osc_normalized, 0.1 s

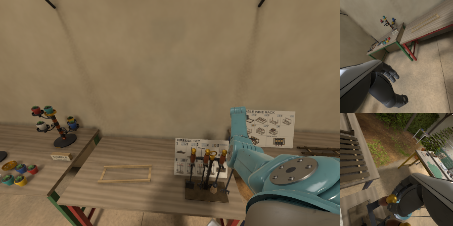R 232 -674 1079, 19 -5 -98, -94 29 -19, 18, tips 15 28 124, 21 63 125, 4 59 124. L 95 420 932, 0 0 -100, -100 0 0, 49, tips 15 -15 124, 21 -79 126, 4 -79 125. Base. Head -41 33. Camera 82 -58 1656, 64 -55 -54, -65 -76 0

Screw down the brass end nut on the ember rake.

[0.001, 0.007, 0.001, 0.001, -0.004, -0.173, 0.92, 0.000, 0.000, 0.000, 0.000, 0.000, 0.000, 0.000, 0.000, 0.000, 0.000, 0.000, 0.000, 0.000, 0.000, 0.000, -0.03, 0.000, 0.000, 0.000, 0.000, 0.000, 0.000, 0.000, 0.000, 0.000, 0.000, 0.000, 0.000, 0.000, 0.000]
